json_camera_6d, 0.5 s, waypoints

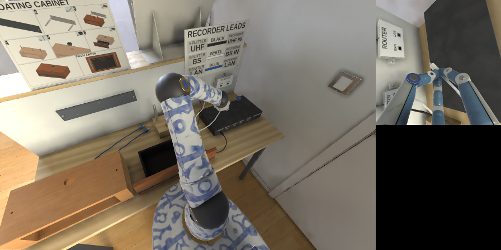R 215 -123 913, 26 -1 97, -28 96 8, 0, tips 0 -5 146, 7 3 147, -7 3 147. Base. Camera 1523, 0 -66 -75
{"arm": {"position": [0.215, -0.123, 0.913], "rotation": [0.925, 0.289, -0.245, -0.277, 0.957, 0.084], "gripper": 0.000, "thumb": [0.000, -0.005, 0.146], "index": [0.007, 0.003, 0.147], "middle": [-0.007, 0.003, 0.147]}, "base": [0.000, 0.000, 0.000]}

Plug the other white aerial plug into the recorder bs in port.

{"arm": {"position": [0.281, -0.075, 0.861], "rotation": [0.997, 0.075, -0.018, -0.075, 0.997, 0.020], "gripper": 0.032, "thumb": [0.000, 0.017, 0.130], "index": [-0.024, -0.013, 0.120], "middle": [0.024, -0.014, 0.120]}, "base": [0.000, 0.000, 0.000]}
